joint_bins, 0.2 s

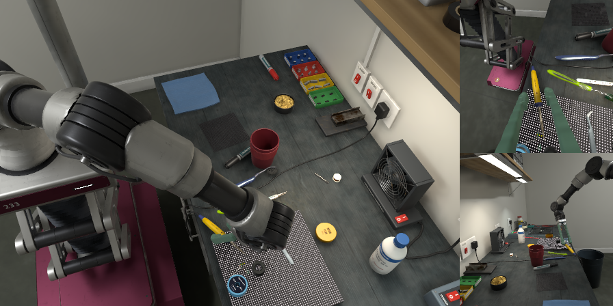R joints -37 63 20 77 -7 68 30, 344 408 58, -43 -21 -88, -42 91 -1, 35. Torso joints 193. Camera 725 290 919, -57 19 -80, 31 95 1

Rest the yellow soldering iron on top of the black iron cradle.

127 131 127 130 128 124 128 89 128
